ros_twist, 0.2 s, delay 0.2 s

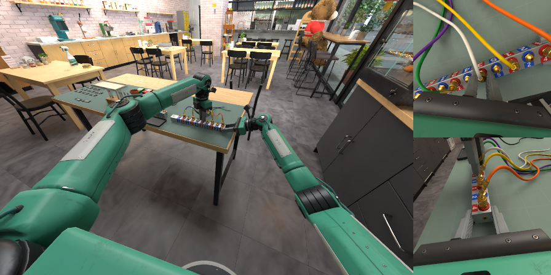R 767 91 20, 9 92 -38, 100 -9 -1, 35. L 785 221 49, -1 0 -100, -61 -79 1, 15. Camera 139 23 472, 74 20 -64, 26 -97 0

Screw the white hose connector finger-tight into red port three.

right_twist: {linear: {x: 0.000, y: 0.000, z: 0.000}, angular: {x: 0.00, y: 0.00, z: 0.00}}
right_gripper: {position: 0.024}
left_twist: {linear: {x: 0.000, y: 0.001, z: 0.000}, angular: {x: 0.00, y: 0.02, z: 2.02}}
left_gripper: {position: 0.018}
